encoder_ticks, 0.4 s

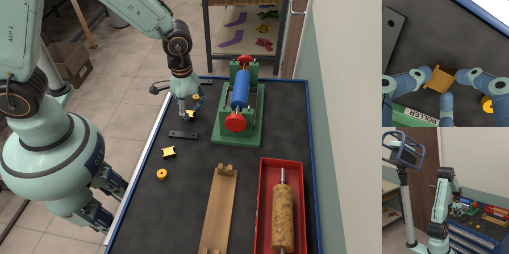R joints -10 22 116 -1 38 -69, 428 77 988, 0 0 -100, 17 99 0, 31, tips 0 -27 148, 18 13 147, -18 12 147. Torso joints 318. Base. Camera 542 -523 1572, -13 67 -74, 99 6 -12
1932,2295,3365,2034,2486,1260,31,0,-27,148,18,13,147,-18,12,147,318,0,0,2048

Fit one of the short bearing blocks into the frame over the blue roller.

1932,2274,3357,2035,2514,1260,16,0,-14,143,15,5,145,-17,4,145,319,0,0,2048
